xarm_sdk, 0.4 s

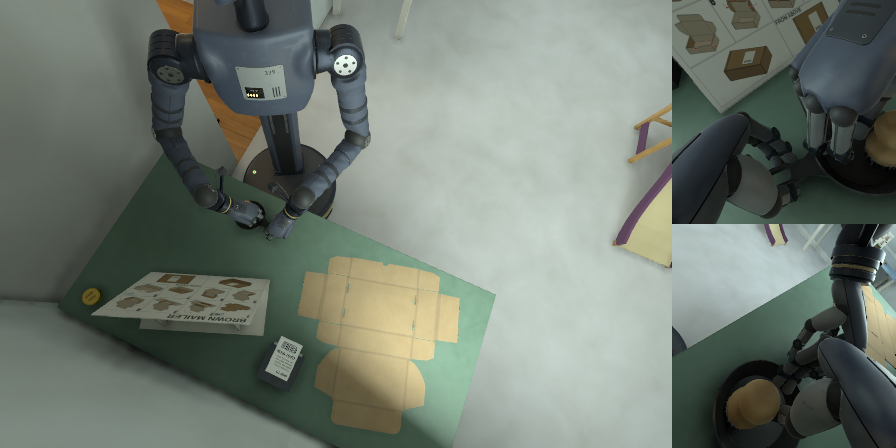R 367 -110 825, -1 0 -100, 25 97 0, 14, tips 16 32 124, 23 61 125, 7 61 125, -10 41 60, -21 40 55. L 412 -44 809, -21 -31 -93, -84 54 0, 19, tips 14 -27 124, 24 -60 125, 5 -62 126, -10 -42 56, -22 -42 51. Base. Camera 756 103 1981, -28 8 -96, 9 99 5
right.set_servo_cartesian([367.4, -109.9, 824.8, -179.9, -0.3, 165.7])
right.set_gripper_position(126)
right.move_thumb(15.5, 32.1, 123.8)
right.move_index(23.3, 61.3, 125.1)
right.move_middle(6.6, 61.1, 124.8)
right.move_ring(-9.7, 41.2, 60.4)
right.move_little(-21.0, 40.1, 54.7)
left.set_servo_cartesian([411.8, -43.9, 808.6, 179.8, -21.9, -122.8])
left.set_gripper_position(169)
left.move_thumb(13.9, -27.1, 124.3)
left.move_index(23.9, -59.9, 125.3)
left.move_middle(5.3, -62.3, 125.6)
left.move_ring(-9.8, -42.4, 56.1)
left.move_little(-21.8, -41.8, 50.7)
base.move(0.0, 0.0, 0.0)

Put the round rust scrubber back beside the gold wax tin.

right.set_servo_cartesian([374.9, -119.1, 825.6, -179.9, -0.1, 165.5])
right.set_gripper_position(144)
right.move_thumb(15.1, 30.6, 124.2)
right.move_index(23.4, 62.6, 125.4)
right.move_middle(6.8, 61.9, 125.0)
right.move_ring(-9.7, 40.8, 63.8)
right.move_little(-21.0, 39.8, 57.6)
left.set_servo_cartesian([411.6, -44.2, 808.4, 179.8, -21.9, -122.9])
left.set_gripper_position(36)
left.move_thumb(16.9, -62.1, 110.2)
left.move_index(20.1, -41.9, 117.3)
left.move_middle(5.1, -44.8, 117.4)
left.move_ring(-9.9, -41.8, 56.2)
left.move_little(-21.4, -41.8, 50.7)
base.move(-0.1, 0.0, 0.0)
